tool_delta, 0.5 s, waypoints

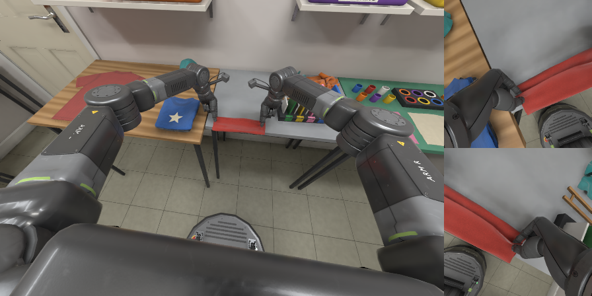R 184 534 469, -12 85 -51, 12 52 84, 0, tips 15 39 125, 18 52 126, 7 45 63, -10 43 56, -22 42 51. L -38 535 504, 15 83 -54, -12 -53 -84, 0, tips 16 -39 125, 17 -53 126, 7 -45 63, -10 -43 56, -22 -42 51. Base. Head 8 54. Camera 555, -1 85 53, 100 1 0

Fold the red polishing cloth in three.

R501512485500500500501t502515495i501486495m500500500r500500500l500500500 L502492488500500500500t501486495i502515494m500500500r500500500l500500500 B500500500 E500500
